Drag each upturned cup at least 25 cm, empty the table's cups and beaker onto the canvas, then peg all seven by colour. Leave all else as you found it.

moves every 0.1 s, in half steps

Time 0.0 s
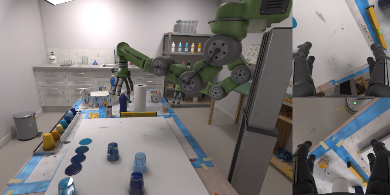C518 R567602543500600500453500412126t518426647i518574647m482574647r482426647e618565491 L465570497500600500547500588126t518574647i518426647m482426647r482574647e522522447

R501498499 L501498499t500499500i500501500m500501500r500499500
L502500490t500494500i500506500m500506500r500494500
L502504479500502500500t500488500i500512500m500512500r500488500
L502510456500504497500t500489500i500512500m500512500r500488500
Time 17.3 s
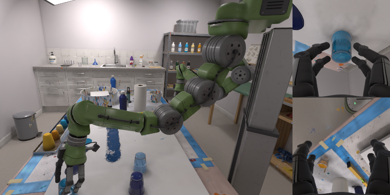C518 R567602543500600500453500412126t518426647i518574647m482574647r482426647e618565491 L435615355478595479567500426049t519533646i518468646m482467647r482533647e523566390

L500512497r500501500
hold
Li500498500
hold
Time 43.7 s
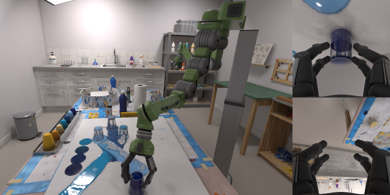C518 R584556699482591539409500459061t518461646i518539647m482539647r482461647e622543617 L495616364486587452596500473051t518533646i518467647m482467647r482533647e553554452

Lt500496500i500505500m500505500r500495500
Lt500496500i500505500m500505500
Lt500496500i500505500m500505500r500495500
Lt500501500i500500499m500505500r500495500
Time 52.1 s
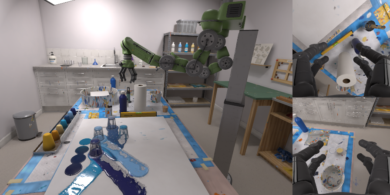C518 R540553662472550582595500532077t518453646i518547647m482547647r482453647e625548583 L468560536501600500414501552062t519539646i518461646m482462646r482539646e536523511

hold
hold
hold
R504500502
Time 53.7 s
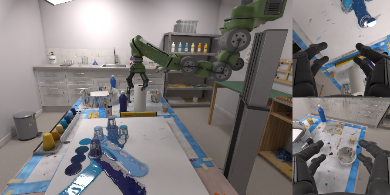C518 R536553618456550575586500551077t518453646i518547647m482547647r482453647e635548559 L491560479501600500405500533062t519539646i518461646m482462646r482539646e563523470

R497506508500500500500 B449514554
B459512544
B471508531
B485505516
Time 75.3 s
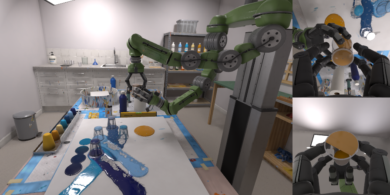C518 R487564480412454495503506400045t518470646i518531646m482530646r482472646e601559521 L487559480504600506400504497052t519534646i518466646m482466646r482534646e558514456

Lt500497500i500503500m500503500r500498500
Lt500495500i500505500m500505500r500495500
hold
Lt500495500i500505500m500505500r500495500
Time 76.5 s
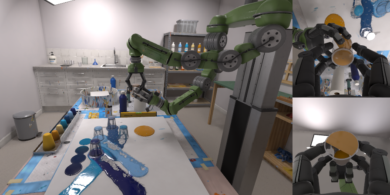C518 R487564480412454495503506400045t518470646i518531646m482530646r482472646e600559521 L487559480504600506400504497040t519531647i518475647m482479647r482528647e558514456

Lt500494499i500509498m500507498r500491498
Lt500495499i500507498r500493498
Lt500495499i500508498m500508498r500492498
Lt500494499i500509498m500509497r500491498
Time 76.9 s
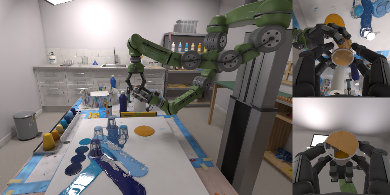C518 R487564480412454495503506400045t518470646i518531646m482530646r482472646e601559521 L487559480504600506400504497036t519529646i518477646m482480646r482526646e558514456

hold
Rt500507499i500489498m500489498r500510498
Rt500502499i500496499m500496499r500503499
Rt500499500i500501500m500501500r500499500
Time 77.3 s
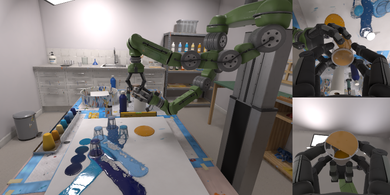C518 R487564480412454495503506400046t518470646i518532646m482530646r482472646e601559521 L487559480504600506400504497036t519529647i518477646m482480646r482526646e558514456

Rt500499500i500501500m500501500r500499500
R504498499t500499500i500502500m500502500r500498500
R511498500t500498500i500502500m500502500r500498500
R523500501500500497500t500494500i500505500m500506500r500493500
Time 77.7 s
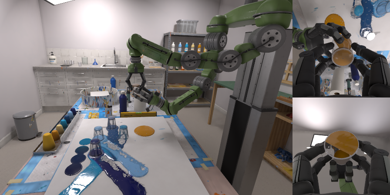C518 R488564480412454495503506400051t518467646i518535647m482533647r482469646e601559522 L487559480504600506400504497036t519529647i518477646m482480646r482526646e558514456

R542506501500500492500t500488500i500512500m500511500r500488500
R559510504499498487500t500486500i500512500m500510500r500489501
R569510506498498486500t500493500i500506500r500492500 L506498500
R566508509495500486500t500499500
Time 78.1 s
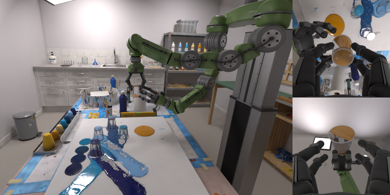C518 R498566481408461494504505400076t518454646i518546647m482543647r482458647e611558528 L487559480504600506400504497036t519529647i518477646m482480646r482526646e558514456

R553506524488504484500i500498500
R534502545479508484500
R514496570468512481500t500501500
R498490588458516479500
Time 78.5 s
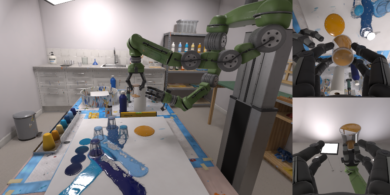C518 R505567490404473503499490400073t518456646i518544647m482543647r482456646e620554535 L487559480504600506400504497036t519529647i518477646m482480646r482526646e558514456

R487486590452518482500
R483486583448518486500
R477484574439518492500
R473482567434520497500 L503498494
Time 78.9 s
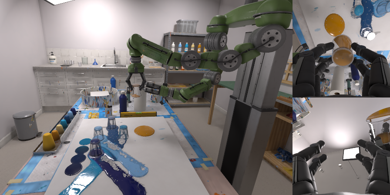C518 R501565508403489522485455412072t518456646i518544647m482543647r482456646e623550537 L487559480504600506400504497036t519529647i518477646m482480646r482526646e558514456

R469482557431520500500 L506498483
R466480552428520503500 L511500465
R465480550428520505500 L518500435499498501500
R466480549428520505500 L528500407499496501500
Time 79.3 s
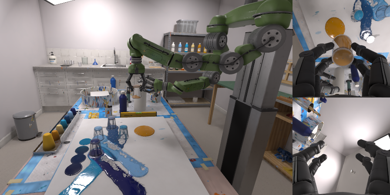C518 R494562520407503537477418448072t518456646i518544647m482543647r482456646e619549534 L489559473503600506400503497036t519529647i518477646m482480646r482526646e560517452

R468478547426520507500 L532500389497496500500i500510497r500491498
R471478545426520507500 L534500382497496500500t499493498i500511497m500510497r500489498
R474480539426522510500 L534500382497496500500t499492498i500512496m500511496r500488497
R479484531429524512500 L532502383497496500500t500491497i500513496m500512496r500487496
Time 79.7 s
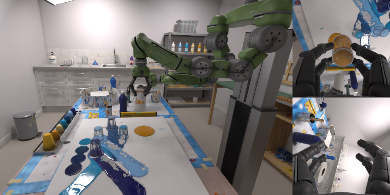C518 R487559530413520544478402500072t518456646i518544647m482544647r482456646e614547531 L495559450502600505400502494035t518529646i518477646m482480646r482526646e567522441

R485484522429526518500 L531502382496496498500
R493488513430528520500 L532502383496496498500
R497488506432532524500 L534500382496494501500
R501488501430534525500 L534500382496494501500
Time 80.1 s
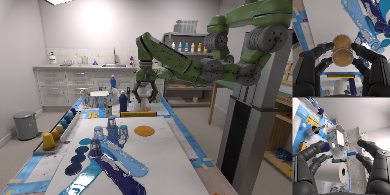C518 R485557533418531548497414551072t518456646i518544647m482544647r482456646e609546529 L501560426501600503400501490035t519528646i518477646m482480646r482525646e574523430

R501488499431534527500 L532500383
R501488499431534527500 L531500385497496500500
R501488501431534527500 L529502389497496500500t499495499i500509498m500508498r500492498
R501488501433534525500 L528500399496496501500
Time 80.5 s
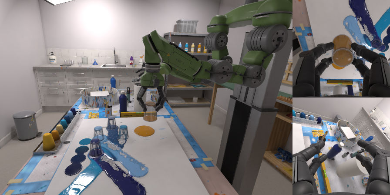C518 R485555533423541550527450582072t518456646i518544647m482544647r482456646e604547528 L507560402500600502401501487035t519528646i518477646m482480646r482525646e578523420

R501488501434532524500 L523500423
R501490501439530523500 L517500451497498500500
R503492503453524517500 L510498479
R503494503470516512500 L504498496r500492498
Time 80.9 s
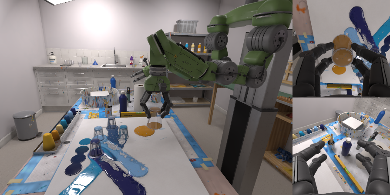C518 R485553533426549546550493587072t518456646i518544647m482544647r482456646e601547527 L510561390500600500401500486035t518529646i518477646m482480646r482525646e579522415

R503498503486506505500
R503498503494502503500
hold
hold
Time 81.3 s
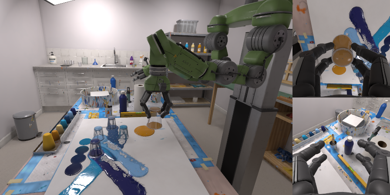C518 R485553533426551545552500585072t518456646i518544647m482544647r482456646e601547527 L510561390500600500401500486035t518529646i518477646m482480646r482525646e579522415

hold
hold
L501498504
hold
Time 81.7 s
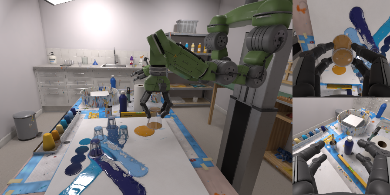C518 R485553533426551545552500585072t518456646i518544647m482544647r482456646e601547527 L510561390500600500401500486035t518529646i518477646m482480646r482525646e579522415

hold
hold
B499499501
B497496503
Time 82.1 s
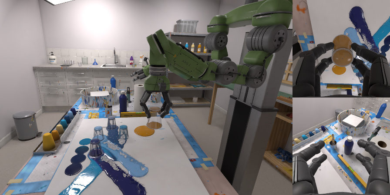C518 R485553533426551545552500585072t518456646i518544647m482544647r482456646e601547527 L510561390500600500401500486035t518529646i518477646m482480646r482525646e579522416

B493492506
R504498504500500500500 B489487510
B484482513
B481477516
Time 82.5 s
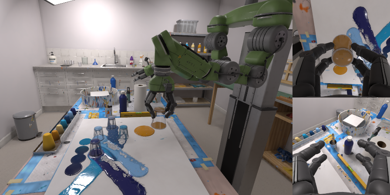C518 R487553534425551543550500587072t518456646i518544647m482544647r482456646e603547532 L516561392501600500401501483035t518529646i518477646m482480646r482525646e585522419

B477472519
B475468523
B471464526
B468461528
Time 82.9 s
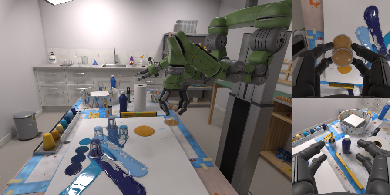C518 R493553539423551539545500590072t518456646i518544647m482544647r482456646e609547543 L531561399500600500403500477035t518529646i518477646m482480646r482525646e597522430

R501500501 B465457530
B463454533
B461451536
B459448537
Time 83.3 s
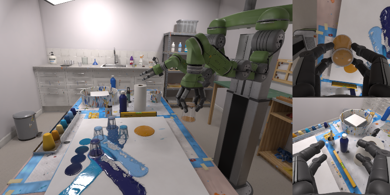C518 R501553545420550531536500593072t518456646i518544647m482544647r482456646e615547560 L551561409500600500405500468035t518529646i518477646m482480646r482525646e614522447

B457445539
B455443540
B453441542
B453440542
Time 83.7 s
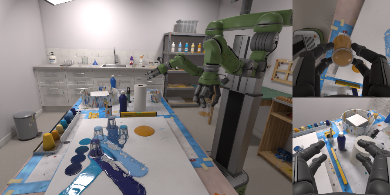C518 R509553554417551522525500597072t518456646i518544647m482544647r482456646e621547583 L575561425500600500410500457035t518529646i518477646m482480646r482525646e633522470

B452439543
B452439543
B452439543
B452438544
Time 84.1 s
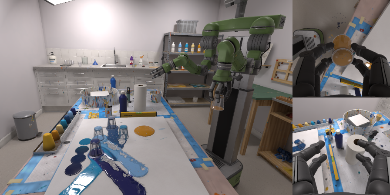C518 R517553565414551511513500599072t518456646i518544647m482544647r482456646e624547607 L598561446500600500416500446035t518529646i518477646m482480646r482525646e650522497

B453439543
B453440542
B454443541
B456445540
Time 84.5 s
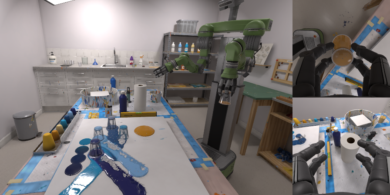C518 R523553577414551501501500600072t518456646i518544647m482544647r482456646e625547632 L618560468500600500423500437035t518529646i518477646m482480646r482525646e664522525

B458446539
B460449536
B461451535
B463455532
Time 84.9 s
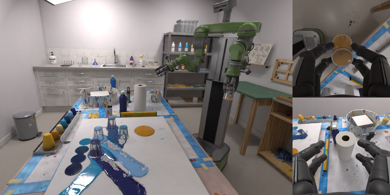C518 R527553587414551492490500600072t518456646i518544647m482544647r482456646e623547652 L633561489500600500430500429035t518529646i518477646m482480646r482525646e673523551

B466458530
B469462527
B473466524
B476470521
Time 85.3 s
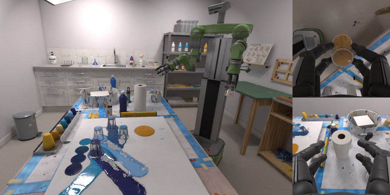C518 R530553596415551485482500598072t518456646i518544647m482544647r482456646e620547668 L643560507500600500436500423035t518529646i518477646m482480646r482525646e678522571

Lt500495499i500510497m500509497r500493499 B479474519
B483479516
B486484512
B490489508
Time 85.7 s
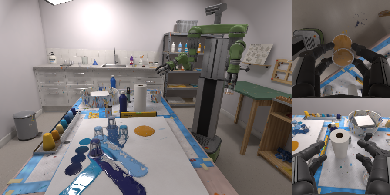C518 R530553601416551481477500597072t518456646i518544647m482544647r482456646e617547677 L648560517500600500440500420035t518529646i518477646m482480646r482526647e680522582

B494493505
hold
B497497502
B494494504
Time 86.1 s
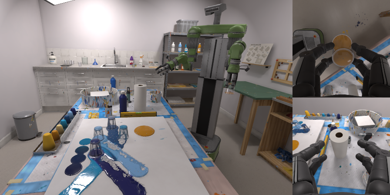C518 R531553601416551480477500597072t518456646i518544647m482544647r482456646e617547679 L650561519500600500440500420035t519529646i518477646m482480646r482526647e680522585

B490488508
B486483512
B482478515
B478474517
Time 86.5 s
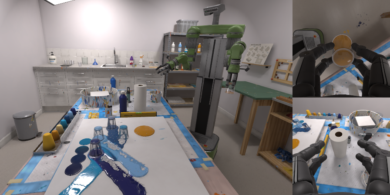C518 R532553605417550477474500596072t518456646i518544647m482544647r482456646e615547686 L653561526500600500443500418035t519529646i518477646m482480646r482526647e682522594

B475470520
B473467523
B470462526
B467459529
